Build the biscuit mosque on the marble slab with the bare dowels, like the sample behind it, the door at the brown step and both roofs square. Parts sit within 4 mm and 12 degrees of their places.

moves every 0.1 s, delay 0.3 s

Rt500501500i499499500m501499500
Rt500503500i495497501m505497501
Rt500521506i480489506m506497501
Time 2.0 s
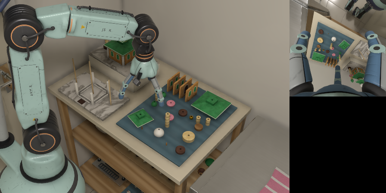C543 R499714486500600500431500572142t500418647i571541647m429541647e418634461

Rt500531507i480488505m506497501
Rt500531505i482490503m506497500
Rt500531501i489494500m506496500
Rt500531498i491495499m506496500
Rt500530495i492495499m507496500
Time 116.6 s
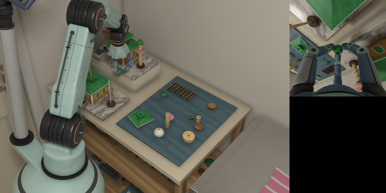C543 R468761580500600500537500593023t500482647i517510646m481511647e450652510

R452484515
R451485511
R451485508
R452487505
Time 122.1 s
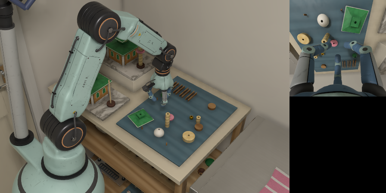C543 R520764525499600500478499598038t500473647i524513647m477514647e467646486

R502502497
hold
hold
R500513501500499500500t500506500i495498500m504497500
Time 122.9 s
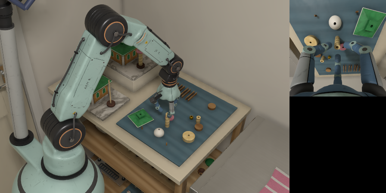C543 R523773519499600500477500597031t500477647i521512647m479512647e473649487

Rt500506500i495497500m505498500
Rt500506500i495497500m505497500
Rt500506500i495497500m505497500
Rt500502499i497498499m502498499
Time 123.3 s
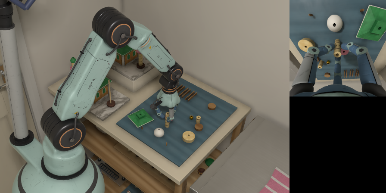C543 R524778519499600500477500597018t500484647i515509647m484509647e475651489

Rt500503498i495497497m504497497
hold
hold
Rt500503498i497498498m504498498
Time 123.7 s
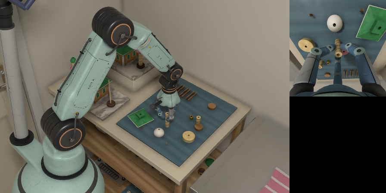C543 R524778519500600500477500597015t500486647i513508647m485508647e475651489

hold
hold
hold
R498486500
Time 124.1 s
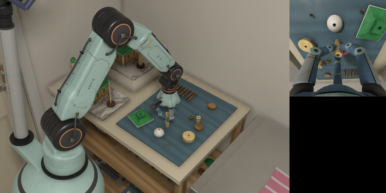C543 R524778519500600500477500597014t500486647i513507647m486508647e475651489

R494473502
R483468508
R471469514500499500500
R463471517
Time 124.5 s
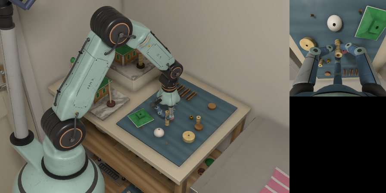C543 R523773520500600500477500597014t500486646i513507647m486508647e472648487

R461474518500498500500
R460475519
R461476519500498501500
R460477519500498501500
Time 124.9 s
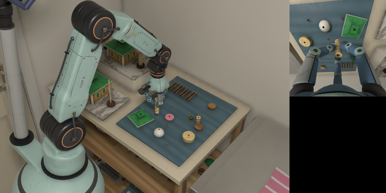C543 R508760527501600500475500597014t500486646i513507647m486508646e459642483

R460477520500498501500
R460477520500498501500
R461478520
R460478521500498501500
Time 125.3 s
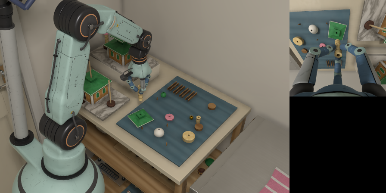C543 R491750535501600500472501596014t500486646i513507647m486508646e449638478

R461478521
R463480520500499501500
R466484519500499501500
R474492515
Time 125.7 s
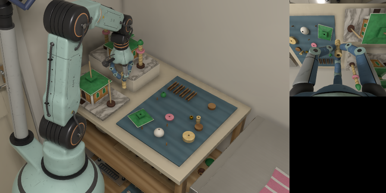C543 R474740544501600499470501595014t500486646i513507647m486508646e444636475

R483500511
R491502506
hold
hold
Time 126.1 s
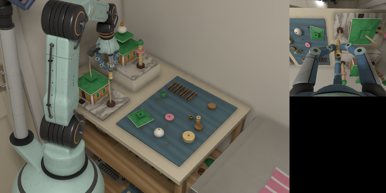C543 R462736551500600499469501595014t500486646i513507647m486508646e443636476

hold
R501506499502499501500
R501511498503499502500
R500512498
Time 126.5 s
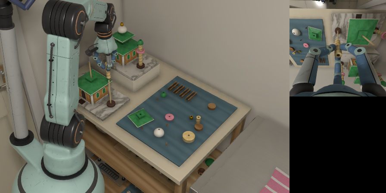C543 R461736551500600499469501595014t500486646i513507647m486508646e443636476

R500512500
R500521500
R500531500i496499498m503497498
R500535500
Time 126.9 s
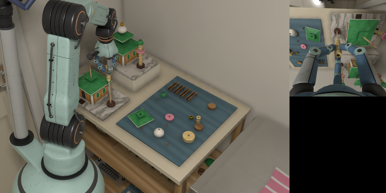C543 R462741551498600502468498595014t500486646i513507647m486508646e443637477

R500536500
R500536500
R500536500
R500536500
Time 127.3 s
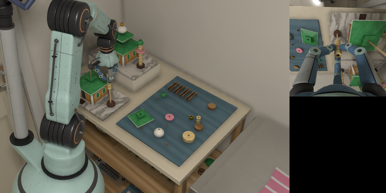C543 R462756551498600502468498595014t500486646i513508646m485508646e446639485

R500533500
R500522500
R500510500
hold
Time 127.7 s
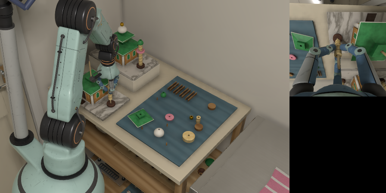C543 R462771551498600501468498595014t500486646i513508646m485508646e449644495

hold
Ri498498499m504498498
R500500500
Rt500502499m503499499
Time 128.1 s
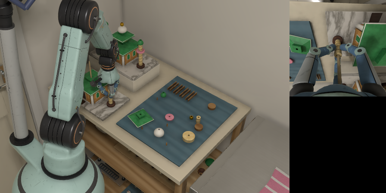C543 R462774551498600502468498595014t500486646i513508646m485508646e449644497

Rt500501500i499500500m501499500
Rt500499500i500501500m499500500
Rt500497500i502502500m497501500
R500498499t500495500i504503500m495502500
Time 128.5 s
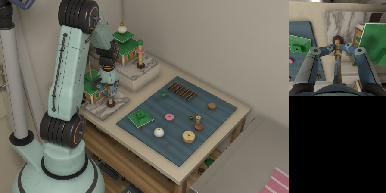C543 R462774551498600502468498595014t500486647i513508646m486508646e449644497

R501488496t500482500i515508500m485509500
R503479492t500479500i517510500m484509500
R513485480t500484500i514508500m488507500
R526497470
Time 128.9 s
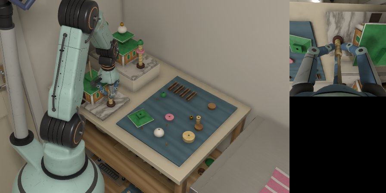C543 R462772550498600502468498595028t500479647i518511647m480511647e449643495

R537506471
R544510476m499501500
R548511482499500499500
R551511487
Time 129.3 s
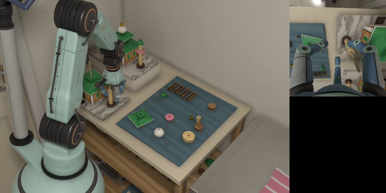C543 R472769540498600502468497595058t500463647i532519647m468518647e450641487

R552511491499500499500
R552511493
R553511495499501498500
R553511497
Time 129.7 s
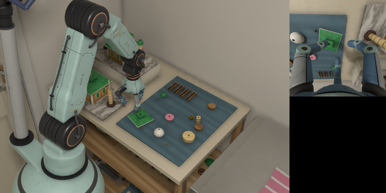C543 R493774533498600502468498595058t500463647i532519647m468519647e460644490

R550511499499500498500
R546510501
R536510502
R525510502
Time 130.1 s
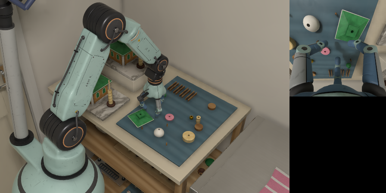C543 R515778531499600500469499595058t500463647i532519647m468519647e472651494

R513506501
hold
hold
hold
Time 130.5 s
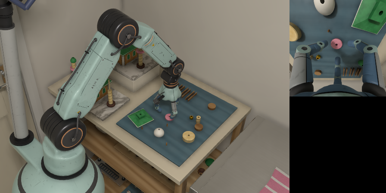C543 R527782531499600500469500595058t500463647i532519647m468519647e479657496

R500511501t500506500i496497500m504498500
R500520501
R500521500t500506500i496497500m504498500
R500516500t500506500i496497500m504497500
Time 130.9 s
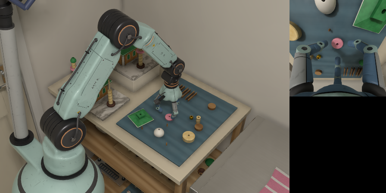C543 R527783532500600500469500595057t500464647i531519647m468518647e480658497

R500509500t500506500i496497500m504497500
Rt500506500i495498500m504498500
Rt500506500i496498500m504498500
Rt500506500i496498500m504498500
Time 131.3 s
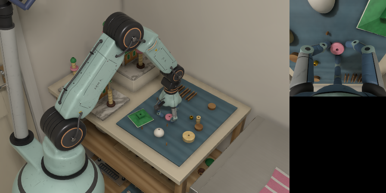C543 R527790532500600500469500595043t500472647i527515647m473515647e483661499

Rt500506500i496497500m504498500
Rt500503499i498499499m502499499
Rt500503498i496498498m504498498
hold
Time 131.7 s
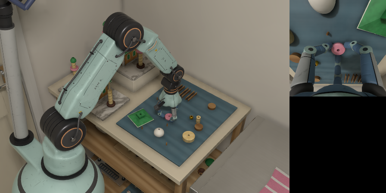C543 R527790531500600500469500595036t500476648i523514647m476514647e483661499

Rm503498499
Ri497498499
hold
hold
R493486502
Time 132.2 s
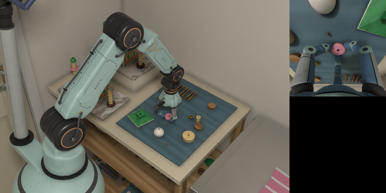C543 R527790532500600500469500595035t500477646i523513646m477514646e483661499

R484471506
R473463509
R464463512
R459466513
R459468513m503497499
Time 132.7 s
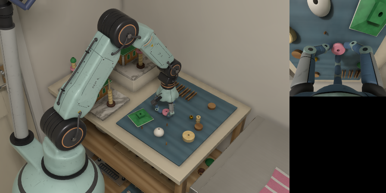C543 R521780534500600500469500595035t500477646i523513646m477514646e475654496

R458469513
R456471513
R455473513
R455473513
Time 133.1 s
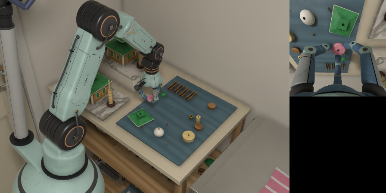C543 R503765540501600500469500595035t500477646i523513646m477513646e461645491

R453474512
R453476512
R455480512
R457484511
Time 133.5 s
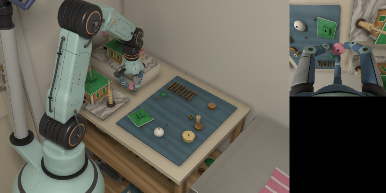C543 R483754545501600500469500595035t500477646i523513646m477513646e450640484

R465493509
R475501506
R487503503
hold
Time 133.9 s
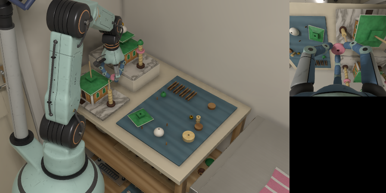C543 R465747550501600500469500595035t500477646i523513646m477513646e445638480

R500500500500500501500
hold
R500501500
R500506500499500500500
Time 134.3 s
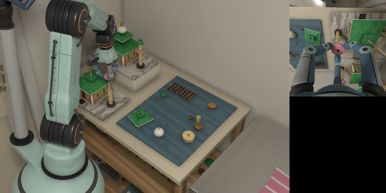C543 R462748551500600500469500595035t500477646i523513646m477513646e444638481

R501510500
R501511501m503499499
R500512500
R500518500
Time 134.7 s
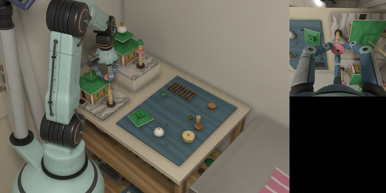C543 R462750551500600499469501595035t500477646i523513646m477513646e445638483

R500525500500500499500
R500529500
R500528500
R500519500
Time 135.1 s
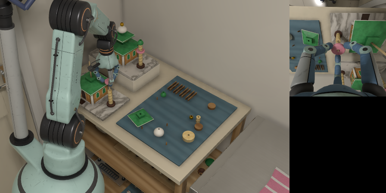C543 R462758551500600499469501595034t500477646i523513646m477513646e446640487

R500509500
hold
hold
hold
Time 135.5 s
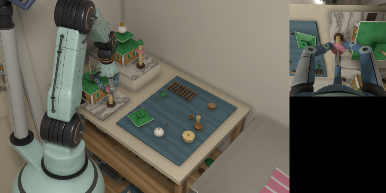C543 R462767551501600499469501595034t500477646i523513646m477513646e448642493

Rt500502499i498499499m502499499
Rt500501500i499500500m501500500
Rt500499500i501501500m499501500
R501498499t500496500i503502500m497501500
R505492493500499500500t500495500i505503500m495502500
R512487485500497500500t500494500i503502500m496502500
R525491476500494500500m498501500
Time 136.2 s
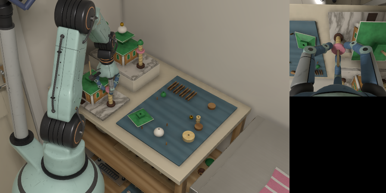C543 R462766551501600499469501595037t500475646i524514646m476514646e448642493

R537499470500491500500t500497500
R545504470500489500500
R549506474499488500500
R551506479499488500500
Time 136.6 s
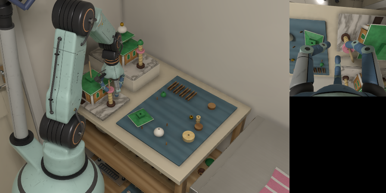C543 R472763541500600500461501592046t500469647i527516646m473516646e449640485

R553506482500487500500
R553507485500487499500
R555507487500487499500
R555507490500487499500
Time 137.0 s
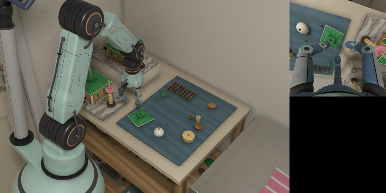C543 R493766531499600500444500583046t500469647i527516646m473516646e456641485

R555507492500487499500
R555507494499487499500
R555507496500488499500
R556508498500489499500
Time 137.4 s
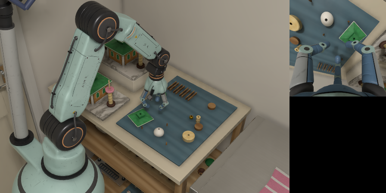C543 R517768526499600500429499570046t500469647i527516646m473516646e468647488

R555509499500490499500
R553511501500491499500
R547513502500494499500
R535515503500497499500
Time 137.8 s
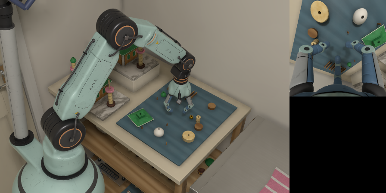C543 R541771524499600500418499557046t500469647i527516646m473516646e482656491

R523516503
R512510501
hold
hold
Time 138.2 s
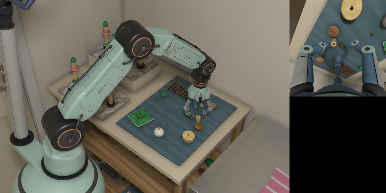C543 R557778525499600500415499552046t500469647i527516646m473516646e493667493

hold
R499511501t500505500i497498500m504498500
R499520501
R500521501t500505500i497498500m504498500
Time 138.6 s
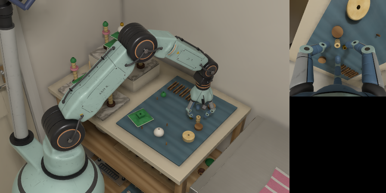C543 R558778525500600500415500553046t500469647i527516646m473516646e494668494

R500515500t500505500i496498500m504498500
R500508500t500505500i496498500m504498500
Rt500505500i496498500m504498500
Rt500505500i496498500m504497500
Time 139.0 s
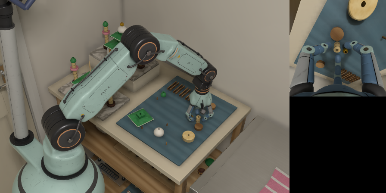C543 R558786525500600500415500553036t500475647i523514646m477514646e496671495

Rt500505500i497498500m504497500
Rt500505500i497498500m504497500
Rt500505500i496497500m504498500
Rt500505500m504498500
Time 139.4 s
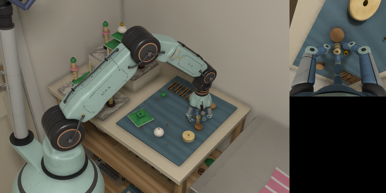C543 R558787526500600500415500553025t500481647i519511646m482511646e496672495

Rt500505500i496498500m504498500
Rt500505500i496498500m504497500
Rt500502499i497498499m503498499
Rt500502498i497498498m503498498
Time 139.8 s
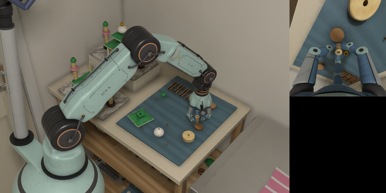C543 R558787525500600500415500553016t500487647i516509647m485509647e496672495

hold
hold
hold
hold
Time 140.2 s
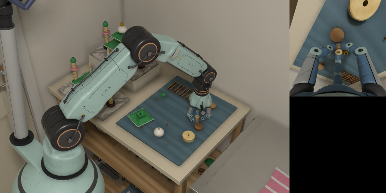C543 R558787525500600500415500553015t500487646i515509646m486508647e496672495

R497489501
R491477502
R476474505
R461477509
R454479512
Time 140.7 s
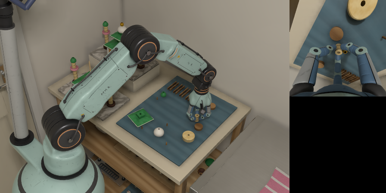C543 R556782526500600500415500553015t500487646i515509646m486508647e494668495

R453480512
R453481511
R453481511
R453481512
